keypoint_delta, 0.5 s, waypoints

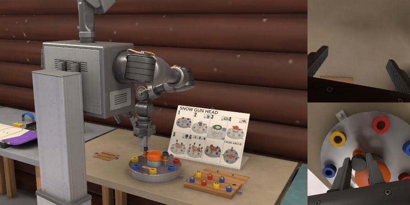R -49 672 1788, 1 100 0, 75 0 66, 27. L -162 615 2051, 29 88 37, 79 0 -62, 110. Base. Camera 788, 0 23 97, 100 1 0

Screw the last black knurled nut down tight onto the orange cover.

R500500499499500544499501455 L500500499 B500500500
